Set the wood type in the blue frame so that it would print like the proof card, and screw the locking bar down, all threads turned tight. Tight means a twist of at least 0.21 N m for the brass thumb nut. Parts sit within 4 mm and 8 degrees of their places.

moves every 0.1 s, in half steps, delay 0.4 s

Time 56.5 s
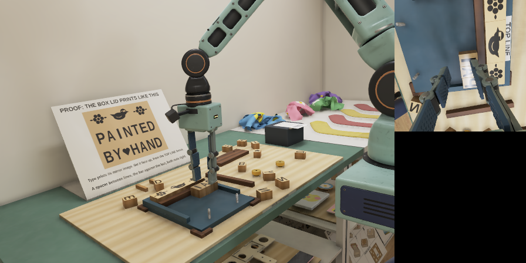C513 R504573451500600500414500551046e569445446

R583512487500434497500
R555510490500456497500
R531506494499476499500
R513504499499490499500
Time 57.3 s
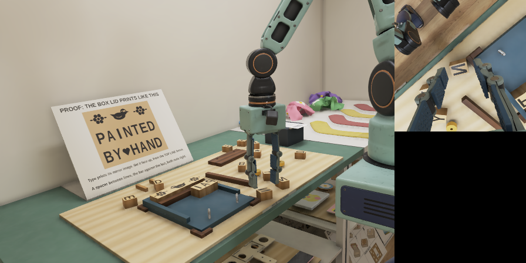C513 R537576445499600500405499468048e590437437

R501526510500502500500
R500528506
R500520500500500500480
R500512500
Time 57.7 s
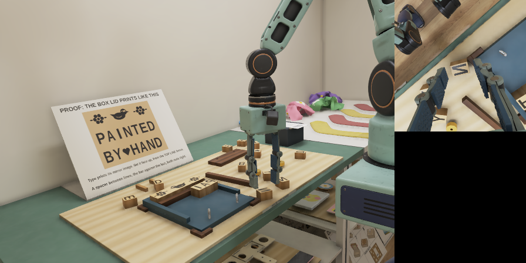C513 R537578445500600500405500468048e589437439

R500504500
hold
hold
hold
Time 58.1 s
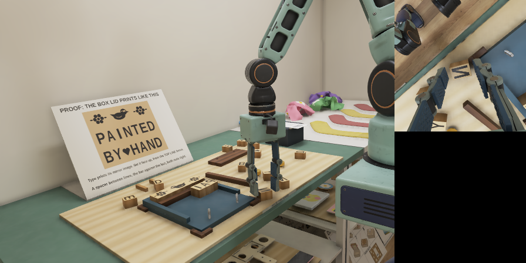C513 R537582446500600499405500468038e586439444

R500496500500500500493
R499478501
R499458501501502501504
R489450500500508500500
R473452499499518499500
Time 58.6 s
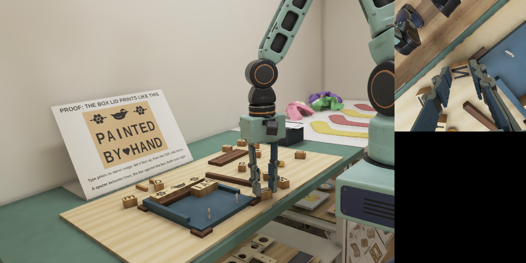C513 R537582446500600500405500468033e586439444

R451468501499534499500
R428486501500548500500
R408496501500562500500
R397498501499570501500
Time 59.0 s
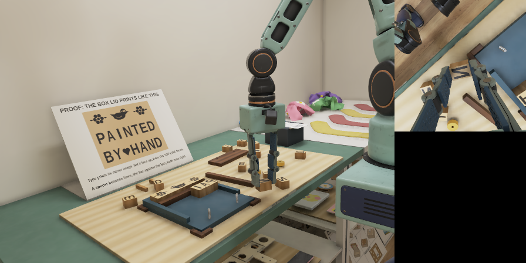C513 R535573446500600500404500473033e590436435

R393500500500574503500
R395502500501572501500
R404504500501566501500
R419506501500556503500
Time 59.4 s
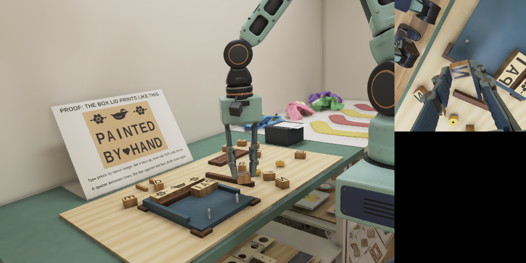C513 R518570447501600500401501512033e579440442

R442506501500540503500
R465506501501526501500
R483504500
hold
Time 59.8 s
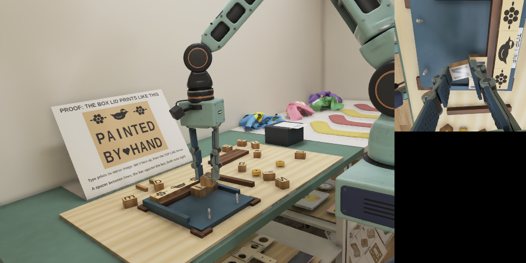C513 R497571447501600500420501559033e563447445

R500498500499500501500
hold
hold
R500516500
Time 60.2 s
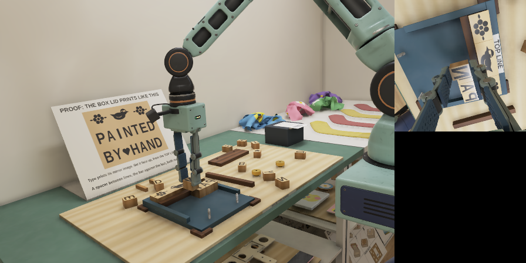C513 R490572447500600500430500572033e559449444

R500530500
R501532501
R503526503
R500518503e494510511
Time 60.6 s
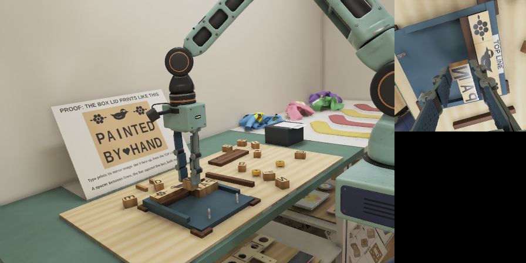C513 R490572447500600500430500572033e559449445

R499512504
hold
R501502501
hold
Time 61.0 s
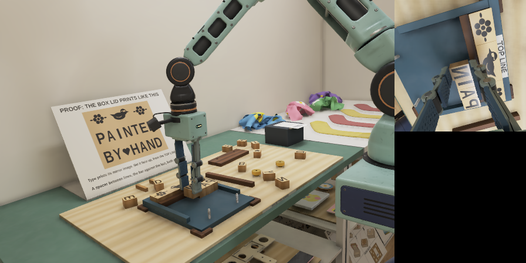C513 R490578448500600500430500572033e557452447

hold
R500502500500502500510
R500502500500502500504
R500500500
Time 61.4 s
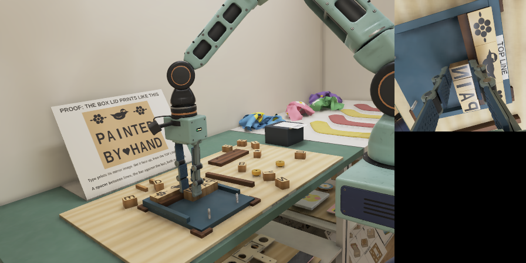C513 R490579448500600500430500572033e557452448

hold
R499490501
R499472501
R504466507
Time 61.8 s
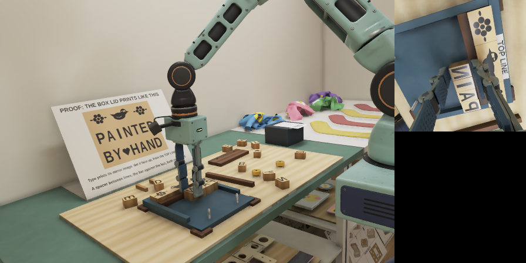C513 R490580448500600500431500572037e557452448

R511476520500502500500
R523488540500506500511
R535496564500510500500
R548498588500514500500
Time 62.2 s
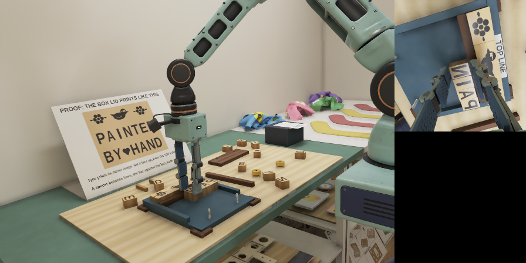C513 R490577448500600500431500572037e558451447

R556498605499518499500
R561500612499520499500
R562502613501518499500
R565502613501518499500
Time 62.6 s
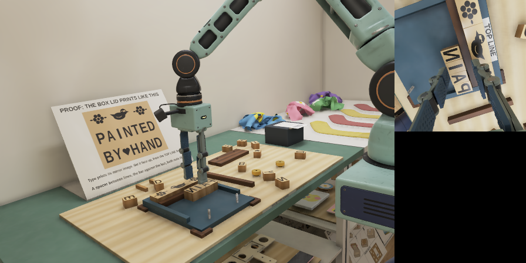C513 R495573457499600500434500575047e563449448

R562502610501518499500
R563502615503520500500
R562504613501520501500
R563502615500518500500
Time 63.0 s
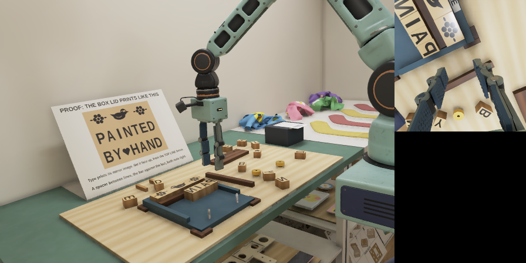C513 R510573483500600499446501584048e574450456

R561504612501518499500
R561504612501520499500e527532547
R563506615501520499500
R563506615503518500500
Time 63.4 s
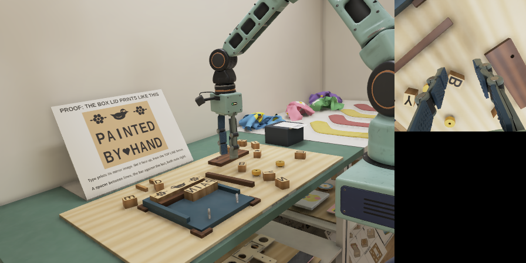C513 R524574508500600499459500591048e580454465

R561506612503518500500
R559506605500518500500
R552508592500516500500
R541508572503512500500
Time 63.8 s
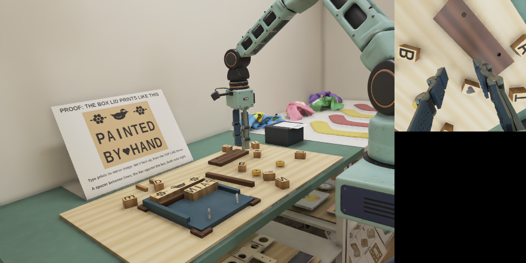C513 R536574529500600499471501596048e585460473

R528506551503508500500
R514502528503504500500
R504500513
hold
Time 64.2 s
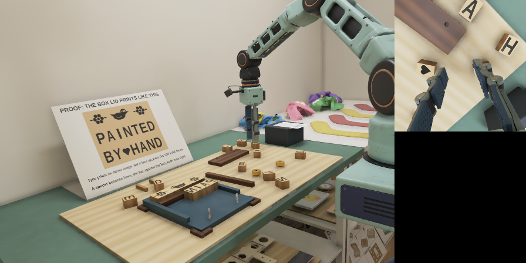C513 R550576554500600499485501599048e588473484

hold
hold
R497514503
R494526506500498500500
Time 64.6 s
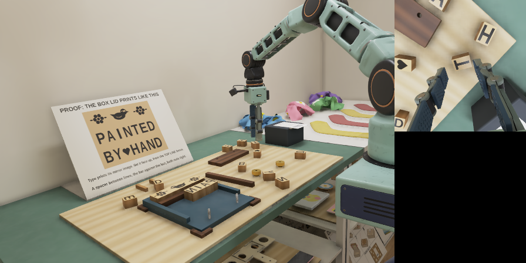C513 R553576559500600499487500599048e589476486

R496530504
R497520503500498500480
R500510500
R500504500
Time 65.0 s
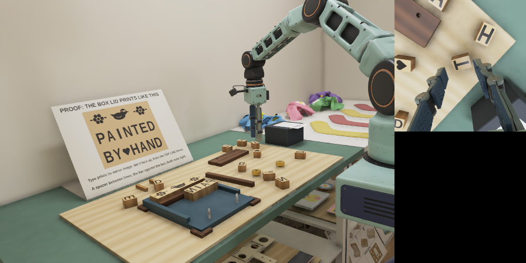C513 R552578559500600500487500599048e588478486

hold
hold
hold
R500496500500500500493
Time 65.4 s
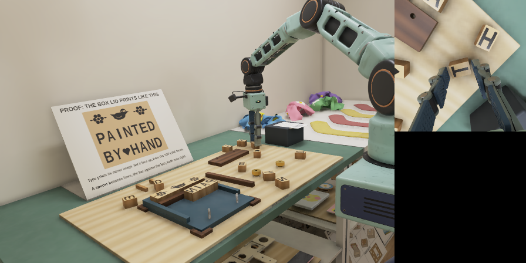C513 R552582560500600500486500599033e588479487

R500478500
R497458497500502500504
R492450486500508500500
R484454470500518500500
R470470445500534500500
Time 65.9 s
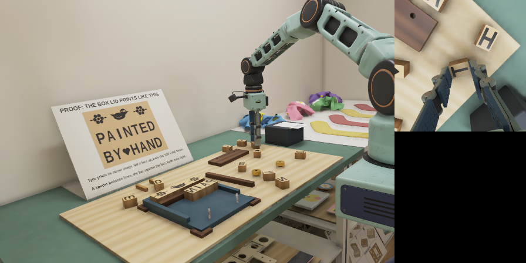C513 R552581560500600500486500599033e588478487

R455486421499548499500
R442494400499560499500
R437496388499568501500
R432496378499574501500
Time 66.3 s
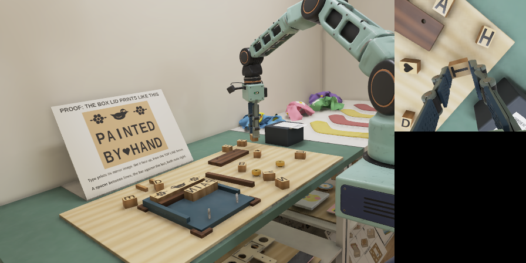C513 R549572555500600500496500600033e587469481

R432496378497574500500e462456436
R432498378497576500500e462462436
R435498381497574500500e462468436
R434498380499574501500e461472435
